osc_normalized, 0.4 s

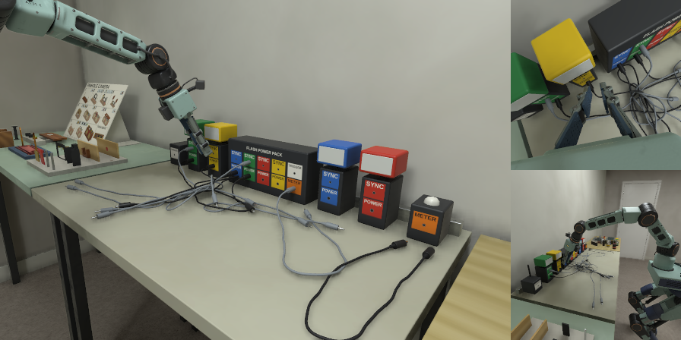R 725 201 105, 48 -12 -87, -25 -97 -1, 22. Base. Camera 115 -565 312, 71 65 -27, 68 -74 2

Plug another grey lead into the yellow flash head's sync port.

[-0.150, -0.244, 0.097, 0.018, 0.031, -0.691, 0.68, 0.000, 0.000, 0.000]
